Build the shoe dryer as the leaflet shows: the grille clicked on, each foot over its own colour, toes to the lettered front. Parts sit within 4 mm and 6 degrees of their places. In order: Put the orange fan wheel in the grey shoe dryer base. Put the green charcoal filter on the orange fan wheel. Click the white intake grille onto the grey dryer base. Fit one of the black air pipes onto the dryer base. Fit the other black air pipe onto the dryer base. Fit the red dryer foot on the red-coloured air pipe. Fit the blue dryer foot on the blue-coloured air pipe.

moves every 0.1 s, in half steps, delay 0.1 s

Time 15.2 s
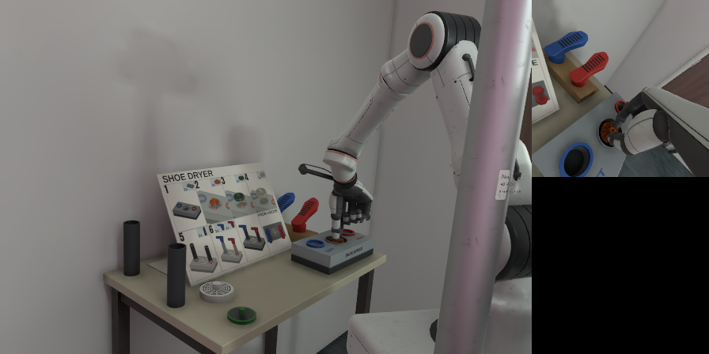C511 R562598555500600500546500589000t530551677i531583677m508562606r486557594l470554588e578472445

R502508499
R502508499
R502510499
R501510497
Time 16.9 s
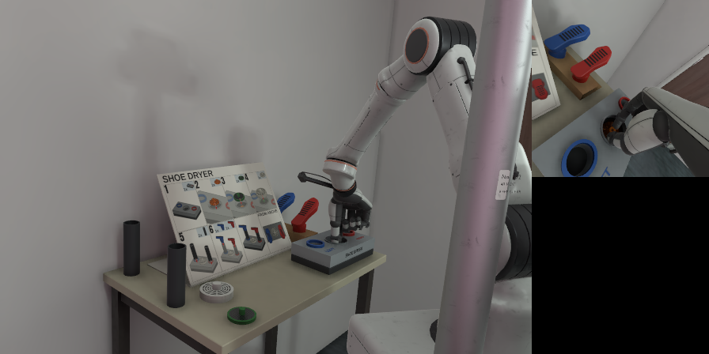C511 R562604555500600500546500589000t532551678i532583677m508562606r486557594l470554588e577474448

Rt502497500i500502500
Rt502494501
Rt501492501
hold
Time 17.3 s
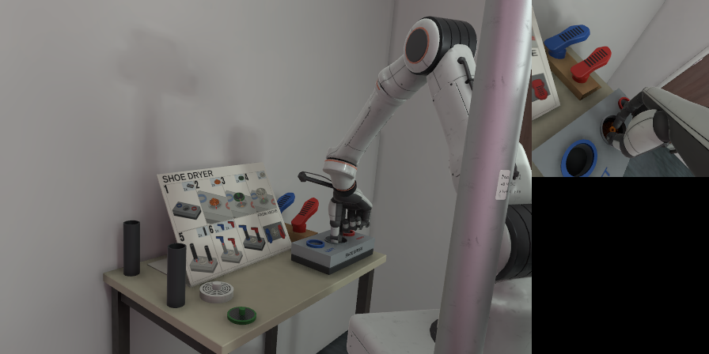C511 R562603555500600500546500589001t533550676i531584677m508562606r486557594l470554588e577473448

hold
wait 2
R501492497t498492502i501505501
R501480497t497490502
R501466497t496489502i500505501
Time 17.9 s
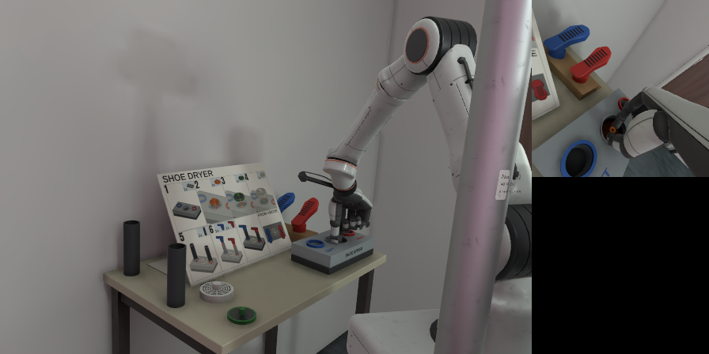C511 R562603555500600500546500589003t533549676i532584677m508562606r486557594l470554588e578473447

R501456497t496489501i500501500
R499456498i500499500
R500466500t500500501i500498500
Rt501506500i499498500
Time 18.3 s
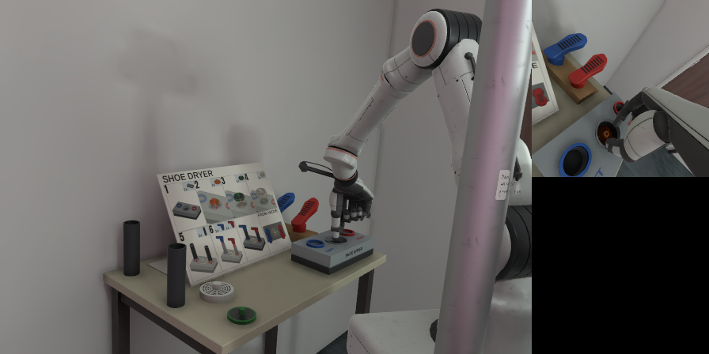C511 R562595555500600501546499589017t528537678i532588677m508562606r486557594l470554588e579471443

R502496499t501508499
Rt500506499i498499500
Rt499500500i499504502m500500502
Rt497483503i501522505m499503522
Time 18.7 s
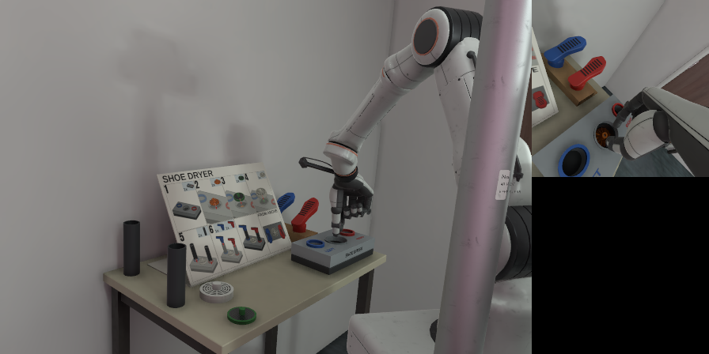C511 R562593555500600500546500589009t529544677i531586677m508562606r486557594l470554588e579470443

Rt495461502i502542504m498521551l500500499
Rt494450499i503548500m499566566l501501498
Rt495457495i502540495m501581548
Rm502558519l501501498
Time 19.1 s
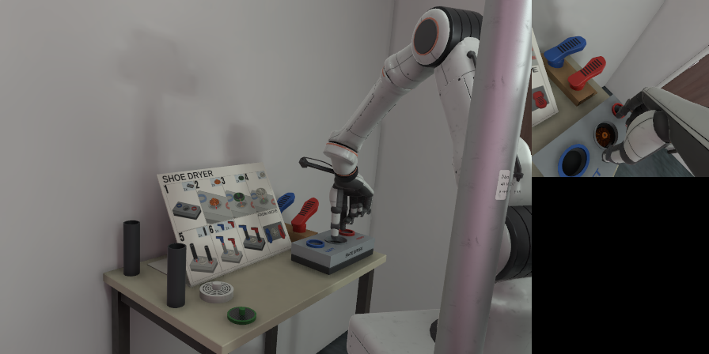C511 R562593555500600500546500589074t524509680i532626682m507583658r486557594l470554587e579470443

Rm502531502
Ri500503499
hold
Rt500501500i500497501m500499500l500500499
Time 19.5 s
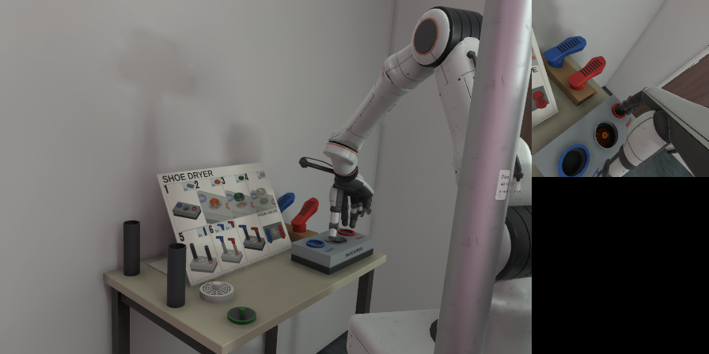C511 R562593555500600500546500589136t522485675i534648677m509648678r486557594l470555586e579470443

R499496498t500506501i500491501m500492499
R497492495t500511501i500486501m500488500
R493490486t500515501i500489500m500488500
R487492477t500513500i500490499m500488500
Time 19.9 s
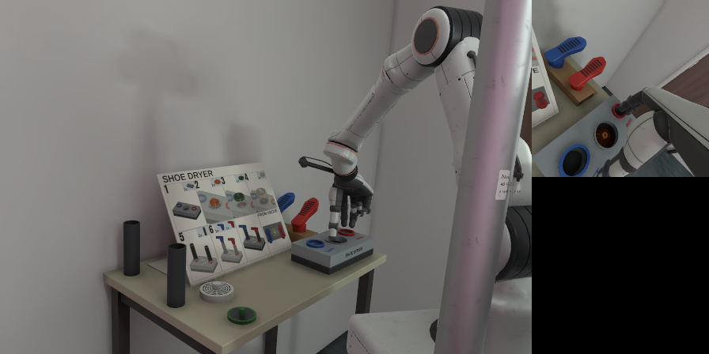C511 R562593555500600500546500589128t522491676i533639679m509642678r486557594l470555585e579470442

R477492467t500512500i500489500m500488500
R473492458t500512500i500489500m500488500
R466490448t500513500i500488500m500488500
R460492439t500512500i500489500m500488500
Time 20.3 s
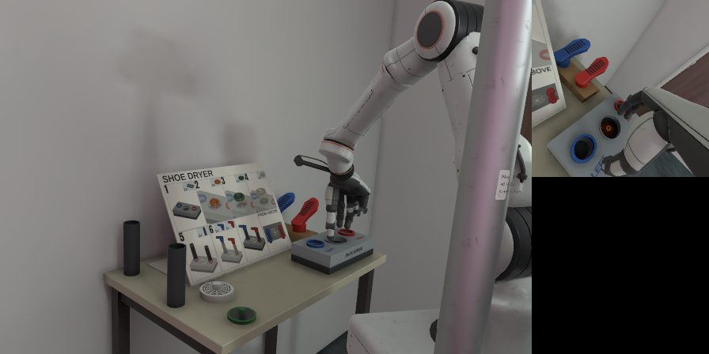C511 R557591548500600501546499589097t522507677i533625678m509627678r486557594l470555585e579468437

R455492435t500510500i500488500m500488500
R452492432t500510500i500488500m500488500
R454492431t500509500i500488500m500488500
R454494431t500509500i500488500m500488500
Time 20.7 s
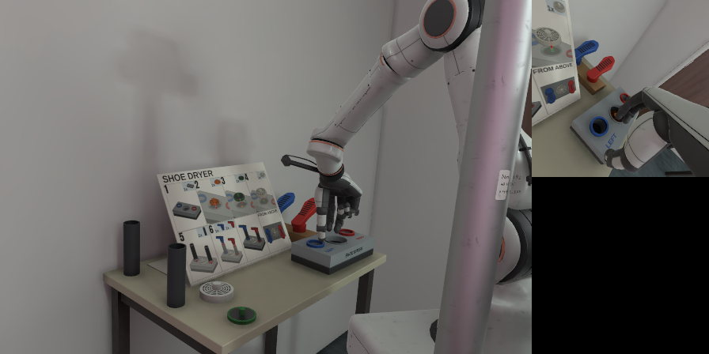C511 R548589535500600501546499589068t522521677i533610678m509611678r486557594l470555585e577465429

R454498431t500509500i500488500m500488500
R452500432t500509500i500488500m500488500
R452502432t500510500i500494500m500489500
R452506432t500510500i500494500m500495500
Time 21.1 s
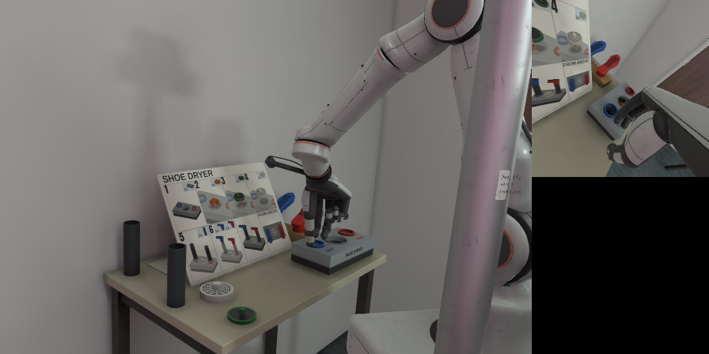C511 R537589520500600502546499589042t522532677i533595678m509596678r486557594l470555585e577463422

R452508432t499500500i500498500
R453510434t500503499i500495499m500497499r500501498l500501498
R451514435t500503500i500499500m500498500r500501500l501500500
R450516433t500504499i500498499m500499499
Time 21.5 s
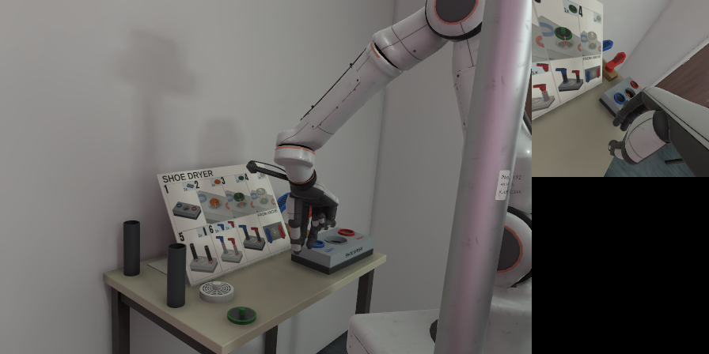C511 R526590505500600502546499589031t521538677i533589678m509590678r486557593l470555584e575462418

R451518435t500507499i500497499m500498499r500500498l501500498
R451518435t500502500i500501500m500501500r500500501l500500501
R451520435t500502500i500500501m500499500r500499500l500501500
R451520435t500505499i500498500m500497500r500500498l500501498
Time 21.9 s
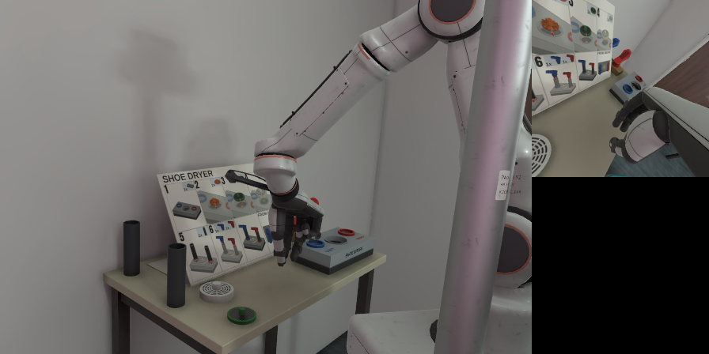C511 R515594491500600501546499589021t522545676i533587677m509588677r486557592l470556583e570463416

R452520437t500498500i500501500m500501500r500500499l500500499
R450522437t500499501m500502501r500500501l500499501
R451520439l500500502
R454520442l501500501
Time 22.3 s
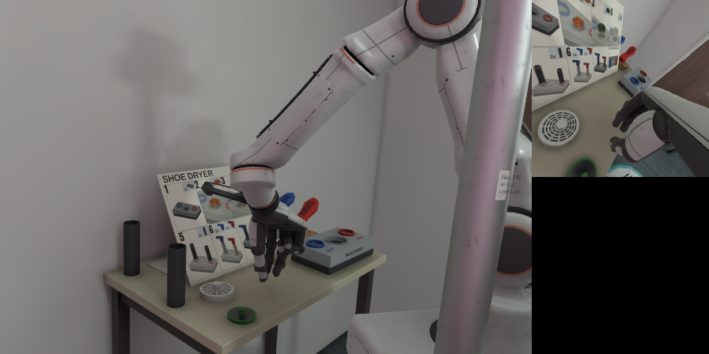C511 R504599477500600501546499589023t522544676i533588678m509589677r486557592l469556583e563465414

R459518447
R465514455
R475512466
R482510476
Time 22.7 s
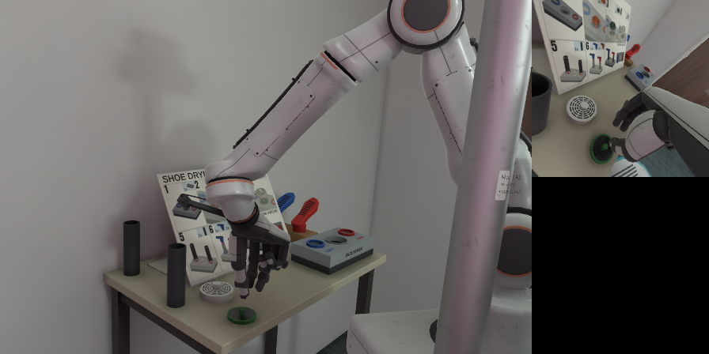C511 R495603466500600501546499589024t522544677i533589678m509589678r486557594l470556584e556467412

R489510485
R497510493
R501506497
hold
